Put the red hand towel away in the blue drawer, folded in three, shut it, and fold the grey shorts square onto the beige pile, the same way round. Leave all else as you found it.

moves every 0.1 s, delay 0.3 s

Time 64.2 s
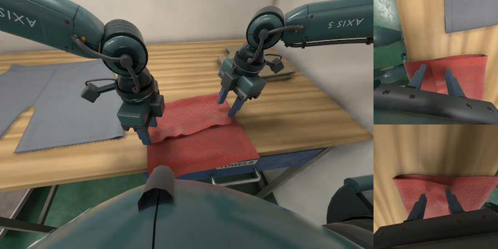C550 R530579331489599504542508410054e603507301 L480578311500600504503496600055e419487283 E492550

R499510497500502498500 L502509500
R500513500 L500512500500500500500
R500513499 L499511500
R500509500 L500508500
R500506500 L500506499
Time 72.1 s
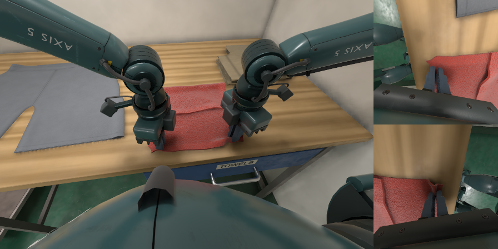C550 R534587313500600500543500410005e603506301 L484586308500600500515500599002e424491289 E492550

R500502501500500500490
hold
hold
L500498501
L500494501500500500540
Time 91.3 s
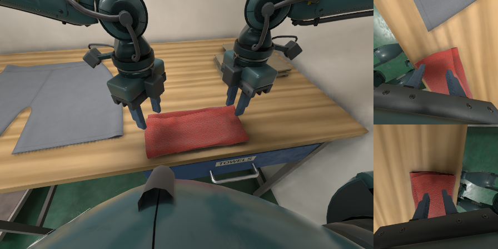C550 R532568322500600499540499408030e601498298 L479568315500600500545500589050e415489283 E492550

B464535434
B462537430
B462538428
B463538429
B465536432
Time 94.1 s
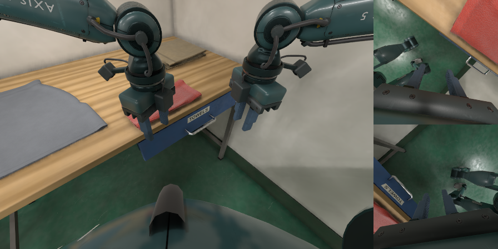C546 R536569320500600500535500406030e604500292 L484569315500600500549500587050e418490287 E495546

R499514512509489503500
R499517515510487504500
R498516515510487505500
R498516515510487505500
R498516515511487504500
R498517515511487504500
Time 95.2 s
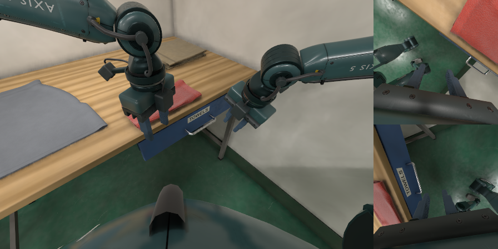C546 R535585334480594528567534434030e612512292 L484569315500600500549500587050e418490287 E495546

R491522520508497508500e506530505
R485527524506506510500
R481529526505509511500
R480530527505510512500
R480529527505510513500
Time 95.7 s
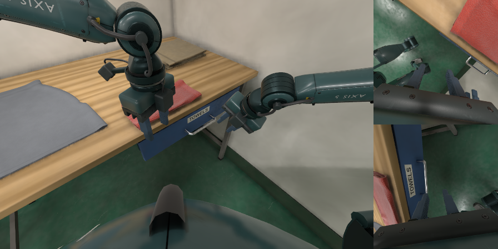C546 R529598345465584541566553447033e614524294 L484569315500600500549500587050e418490287 E495546

R481527525504509512500
R488517515502506508500
hold
hold
hold
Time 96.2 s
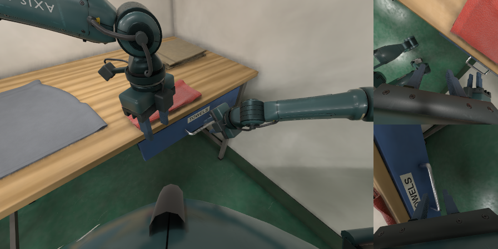C546 R521610356457575551548566443033e608539301 L484569315500600500549500587050e418490287 E495546

R497505504500500500496
R495509507500500500493
R493511508
R493511508
R494511508
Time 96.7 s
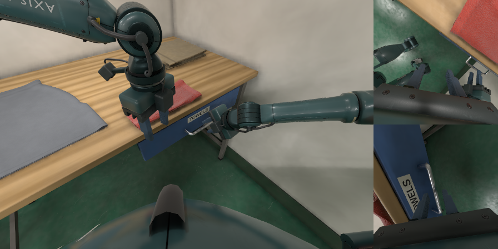C546 R520612358457574551548567443026e607541302 L484569315500600500549500587050e418490287 E495546

R495510507
R496506504
R498502502500500500497
R500500500
R501500500500500500476
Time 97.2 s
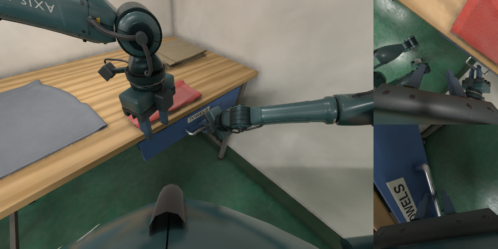C546 R517617362457574551548567443026e602544305 L484569315500600500549500587050e418490287 E495546

hold
R500500500
hold
hold
hold
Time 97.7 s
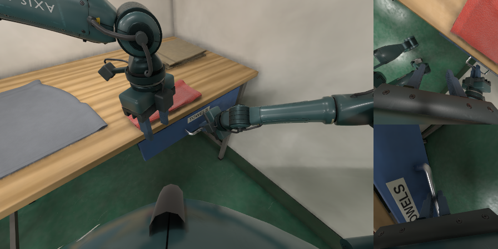C546 R517617362457574551548567443012e602544305 L484569315500600500549500587050e418490287 E495546

R503501496
R506500492
R509500488
R512501485
R514501482499501499500e516505487
R516501480498501498500e517503486
R517501479497501498500e515500487
R517501479496501497500
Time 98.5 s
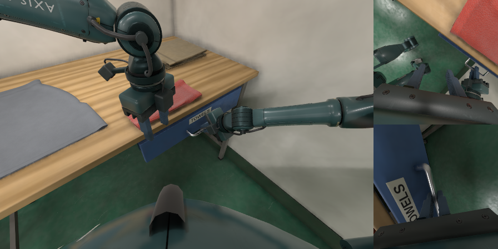C546 R519617359457574552548567444012e607546302 L484569315500600500549500587050e419490286 E495546

R516501479496501497500
R516501479496501498500
R516501479497500498500
R517501479496500498500
R516501479496500497500
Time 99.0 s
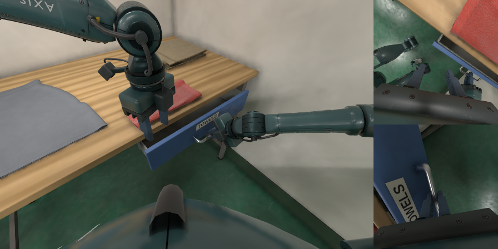C546 R527617349459577549550564441012e613545296 L484569315500600500549500587050e418490286 E495546

R516501479496501498500
R516501479496501498500e511494487
R517501479496501498500e510493487
R516501479496501497500
R516501480
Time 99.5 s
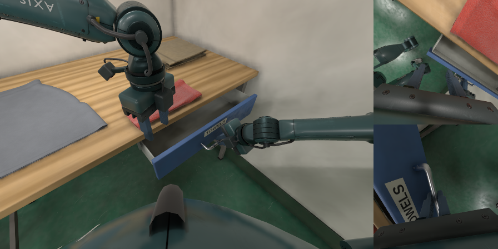C546 R533617342461580547551561439012e619543290 L484569315500600500549500587050e418490286 E495546

R511501485497500498500
hold
hold
hold
R508501489497501499500
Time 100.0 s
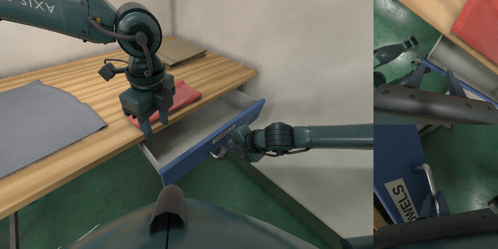C546 R539617335464582544553557437012e623542285 L484569315500600500549500587050e418490287 E495546

R513501483496501498500
R515501480495501497500
R515501480495501497500
R515501480495501497500
R515501480495501497500
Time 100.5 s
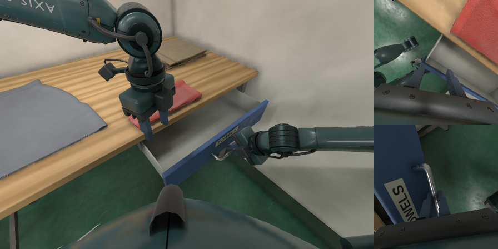C546 R543617331466584541555554436012e625542282 L484569315500600500549500587050e418490287 E495546

R515501480496501497500
R515501480496501497500
R514501481495501497500
R513501482495501497500
R513501482495501497500
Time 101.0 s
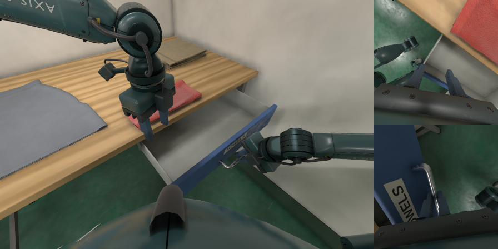C546 R548617324469587538556549434012e629541274 L484569315500600500549500587050e418490286 E495546

R513501482495501497500
R513501482495501497500
R513501482495501497500
R513501482495501497500
R512501483495501497500
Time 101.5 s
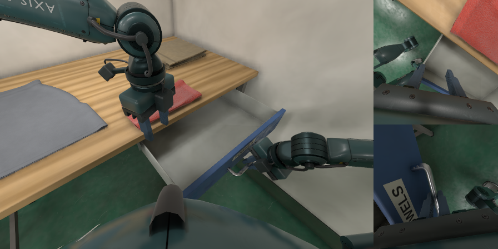C546 R554617317473590534558543431012e632540268 L484569315500600500549500587050e418490287 E495546

R508501487
R505501492
hold
hold
R502500497
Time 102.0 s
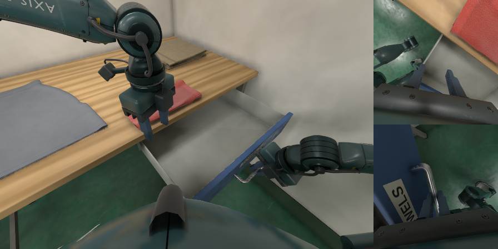C546 R558617313475592530560539430012e633540263 L484569315500600500549500587050e418490287 E495546

R501500498498501500514
R501500499
R500499500499500500500
hold
R500499501
R501492500497500498500
R502485499495500496500 L500500501500501500500
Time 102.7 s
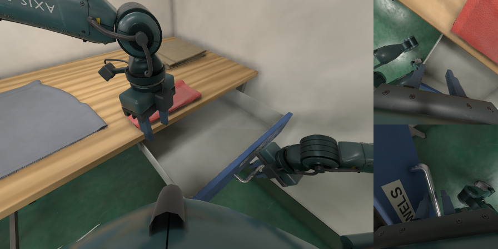C546 R558617313476593529559538429026e633540264 L484569315500600500549500587050e418490287 E495546

R501482497494500495500 L497500505500507500500
R501480498494500494500e497491511 L494501509500514500500e498503501
R500474500494500495500e496488513 L493501511500517500500e493509504
R498469501494500495503 L493500511500518500500e491512505
R498466501493500495500 L493501511500518500500e492511504
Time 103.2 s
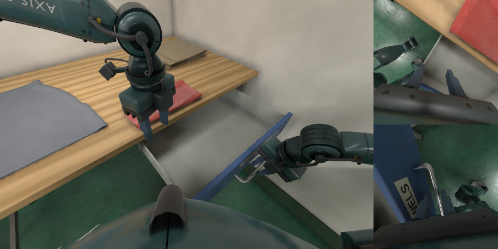C546 R558611312481596522561529426026e632538267 L483569316500600500555500583050e418491287 E495546

R498465502493500495503 L493501511500517500500e494508503
R498465503494500495500 L493501511500517500500e494508503
R496467505495500495503 L493501511500518500500e495508503
R487475515 L493501511500518500500e495508502
R478483525499500498503 L493501511500517499500e495507502
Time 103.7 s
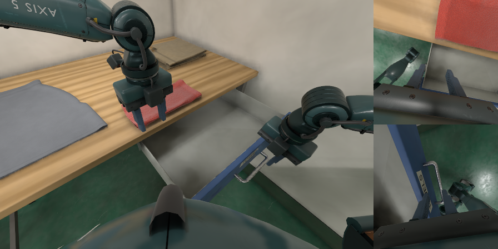C546 R558594313491599511564514424030e629530274 L479570322500600500579500561050e414497289 E495546

R473487531500500498500 L493500512500517500500
R473487532500500498503 L493500511500517500500
R473487532501501498500 L493501511500517500500
R473486532501501498503 L493501511500517500500
R473486532501500498500 L493501511500518500500
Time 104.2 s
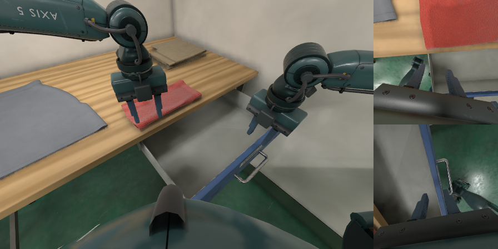C546 R547582325497600507564507424039e616522291 L475570329500600500596500529050e412501291 E495546

R473487531501500498503 L493501511500518500500
R473487531501500498500 L493501511500517500500
R473488531501500498500 L493501511500517500500
R475493530 L493501511500517500500
R476498529501500498503 L493501511500517500500
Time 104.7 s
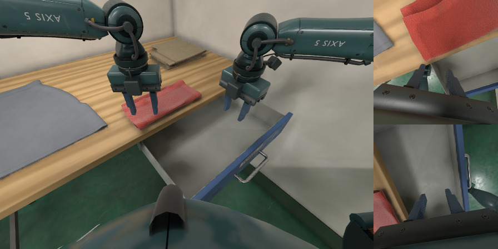C546 R532574342501600508564505423045e598517305 L471571335500600500600500496050e410505292 E495546

R476501528501500498500 L493500511500518499500
R476502527501500498500 L493500511500518499503
R476502528501500498500 L493501511500517500500
R476501528501500498500 L493502511500517500500
R476501528501500498500 L493506511500517500500
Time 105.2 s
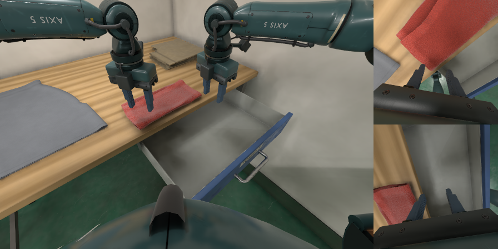C546 R518573358505600508564503423048e579517314 L467571341500600500593500464052e409509293 E495546

R476501528501500498504 L493509511500516500500
R476501528 L494511512500515500500
R477503528501500499500 L494512511500515500500
R480510525502500499500 L494511510500514500500
R483518521 L494510509500513500500
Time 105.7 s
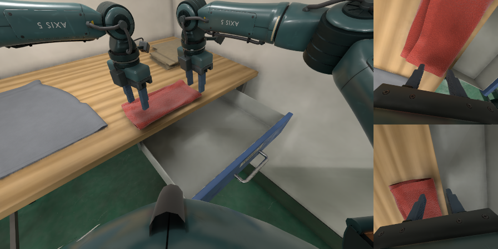C546 R505573373509599509564501423052e555520317 L463574347500600500578500437053e409513295 E495546

R489517515 L496507507500510500500
R495508507
hold
R500500501500500500500
hold
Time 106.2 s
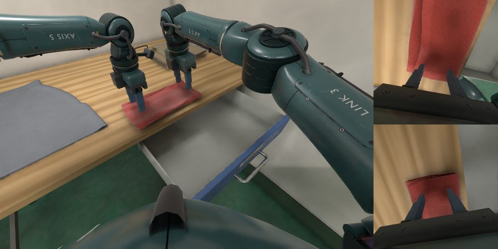C546 R497579382509599510564502423052e535528315 L460579351500600500564500423053e409517297 E495546

hold
hold
R500504500 L500505500
R499509501500500499500 L500510500
R499511501499500499500 L500512500
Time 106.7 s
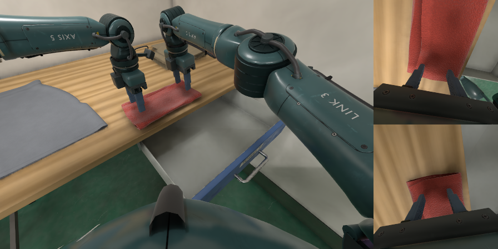C546 R497579382509599510564502423052e533529314 L461579351500600500564500423053e409517297 E495546

R498510501 L500511500e500501500
R499508500 L500508500
R499506500 L500505500
R501503500 L500504500500500500497
R500504500 L500504500500500500509
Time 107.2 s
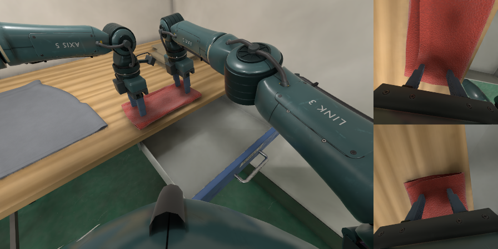C546 R496584383510599509564500423052e529532313 L461584351500600500564500423053e410518297 E495546

R500504500 L500504500
R500504500 L500505500
R500503500
R500503500
hold
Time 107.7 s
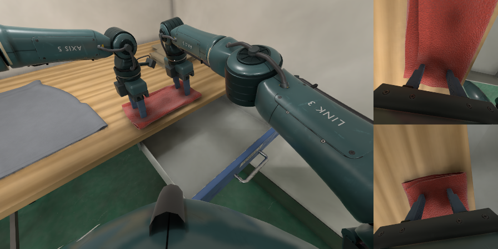C546 R496586383510599510564501423052e530533314 L461586351500600500564500423052e409519298 E495546

R500503500
hold
hold
R500503500499500500490 L500503500500500500492
R500503500499500499490
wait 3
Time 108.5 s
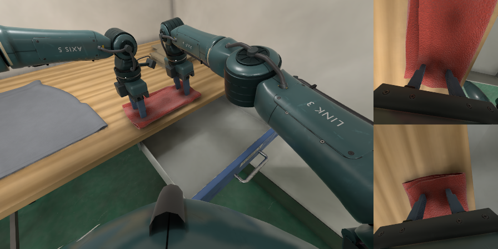C546 R496586383511599509564500423042e528534313 L461586351500600501564501423044e409519298 E495546

R500503500500500500493 L499503500500500500490
L499503500500500500490
hold
L500503500499500500500
R500503500499500500492 L500503500499500500493
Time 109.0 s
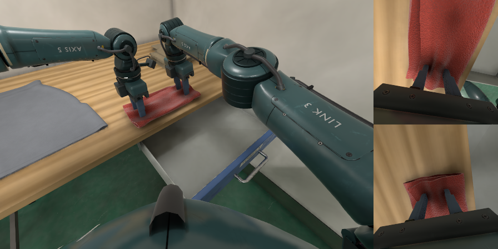C546 R496586383511599510564500423036e529533313 L460586351500600501564501423035e409519298 E495546

hold
hold
hold
R499504500500500500490 L499503500500500500490
R499504500500500500490 L499503500500500500490
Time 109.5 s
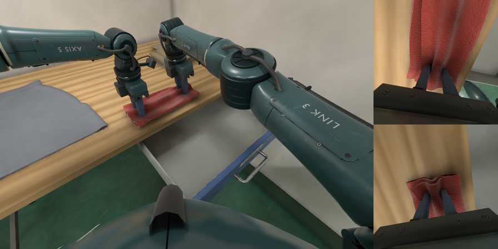C546 R496586383511599509564500423028e527534313 L461586351500600500564500423029e409519298 E495546

R500503500
hold
hold
hold
R500503500499500500492 L500504500499500500492
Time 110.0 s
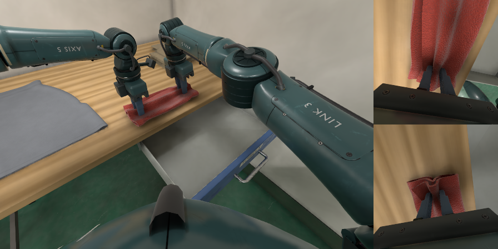C546 R496586383511599509564500423019e528533313 L460585351500600501564501423020e409519298 E495546

hold
R500504500
L499503500
R500504500500500500493 L499503500500500500493
R500504500500500500493 L499503500500500500493
R501503501500500500494 L499503500500500500494
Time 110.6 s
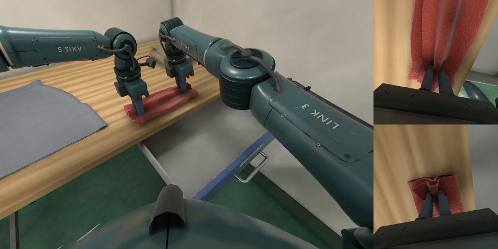C546 R496586383511599509564500423014e527534313 L461585351500600500564500423014e409519298 E495546

R501503501499500500494 L499503500500500500494
R501504501499500500494 L499503500499499500495
hold
hold
hold
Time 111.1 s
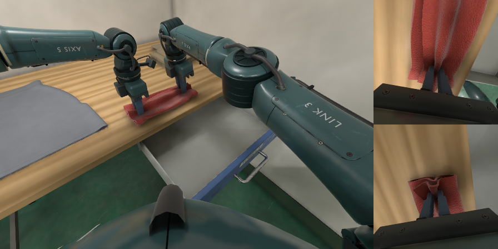C546 R496586383510599509564500423011e526534312 L461585351500600501564501423011e409519298 E495546

hold
R501498500 L500498499
R502493498 L501493498
R503489498 L502489497500500500500
R504487497 L503487497
R507487496 L506487495
R511487494 L510487493
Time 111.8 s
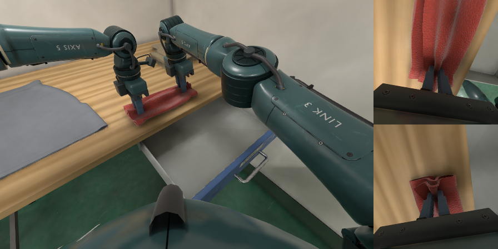C546 R497583382511599509564500423011e531531314 L461583350500600500564500423011e409518297 E495546

R513487492 L512486492
R515487492 L513487491
R520492490 L519492489
R525497487 L524498487
R529500486e542489499 L527500486
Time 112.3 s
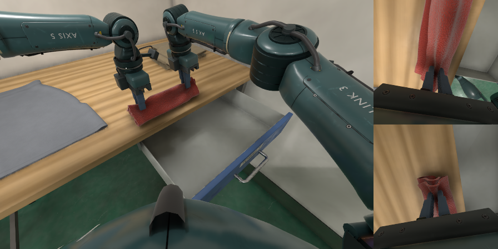C546 R501577379510599509564500423011e545524317 L466576347500600501564500423011e411514297 E495546

R529500486 L528500485
R529500485 L528500485
R529500485 L527500485e517493504
R529500486 L527500485
R528501486 L527501486
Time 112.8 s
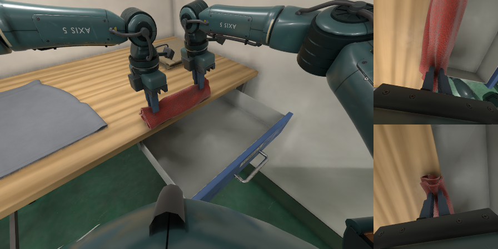C546 R515575372510599509564500423011e567519316 L479575340500600501564500423011e418512299 E495546

R527506488 L526506487
R525511489 L524511488
R524513489 L523513489
R524514490 L523513489
R525514490 L523513490
